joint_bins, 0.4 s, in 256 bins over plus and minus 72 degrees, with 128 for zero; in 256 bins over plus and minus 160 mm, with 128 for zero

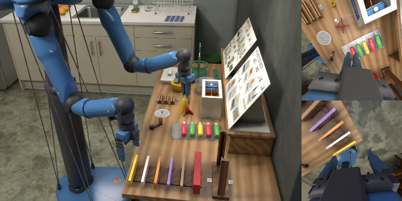R joints 4 16 98 0 -114 -4, 520 -248 195, 0 0 -100, 0 -100 0, 94. L joints 3 18 97 -7 -113 73, 539 262 213, 4 12 -99, 98 -20 2, 10. Torso joints 841. Base. Camera 1141 -1042 1063, -45 72 -53, 86 52 -3

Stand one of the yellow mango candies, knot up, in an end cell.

128 128 128 128 128 128 255 146 135 137 124 130 68 16 128 128 128 128
